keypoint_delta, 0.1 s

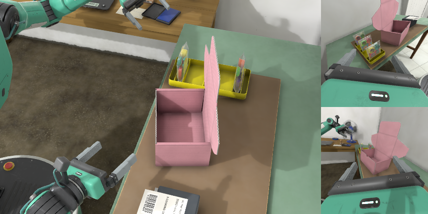R -109 807 592, 60 7 80, 77 -32 -55, 110. L -21 824 1184, 62 34 -70, -78 32 -53, 110. Base. Camera 1022, 0 74 68, 100 -1 0

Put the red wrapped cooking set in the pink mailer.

R500500500500500500500500500 L531485481471529514486520481 B500500500
